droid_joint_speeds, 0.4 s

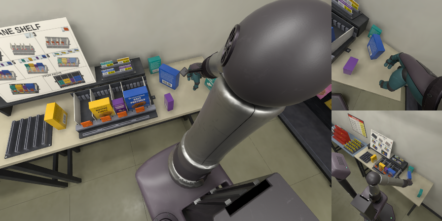R joints 91 6 46 129 44 20 -68, 366 -218 142, 0 1 -100, 96 -28 -1, 46, tips 15 17 124, 24 78 125, 6 78 125, -10 40 66, -21 39 59. Torso joints 705. Base. Camera 0 121 695, 45 -24 -86, -47 -88 0

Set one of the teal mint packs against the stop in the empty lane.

[-1.29, 0.10, -1.27, -0.18, -1.49, -0.25, 2.17, 0.52, 0.000, 0.000, 0.000, 0.000, 0.000, 0.000, 0.000, 0.000, 0.000, 0.000, 0.000, 0.000, 0.000, 0.000, 0.000, 0.000, 0.000, 0.000, 0.000]
